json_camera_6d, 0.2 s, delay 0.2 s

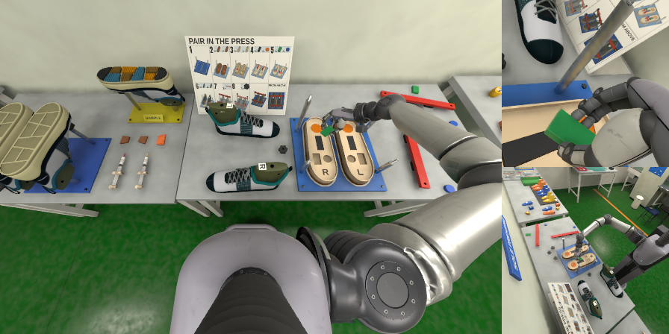R 300 -146 653, -19 52 83, -59 -74 33, 23, tips 12 19 104, 20 55 105, 5 55 105, -9 36 47. Base. Head 0 66. Camera 1443, 0 -41 -91
{"arm": {"position": [0.300, -0.146, 0.653], "rotation": [-0.788, 0.426, -0.444, -0.586, -0.739, 0.332], "gripper": 0.023, "thumb": [0.012, 0.019, 0.104], "index": [0.020, 0.055, 0.105], "middle": [0.005, 0.055, 0.105], "ring": [-0.009, 0.036, 0.047]}, "base": [0.000, 0.000, 0.000], "head": [0.000, 1.151]}

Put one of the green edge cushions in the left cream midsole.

{"arm": {"position": [0.300, -0.146, 0.653], "rotation": [-0.788, 0.426, -0.444, -0.586, -0.739, 0.331], "gripper": 0.008, "thumb": [0.014, 0.030, 0.101], "index": [0.019, 0.049, 0.104], "middle": [0.005, 0.051, 0.104], "ring": [-0.009, 0.037, 0.047]}, "base": [-0.049, 0.011, 0.002], "head": [0.002, 1.150]}
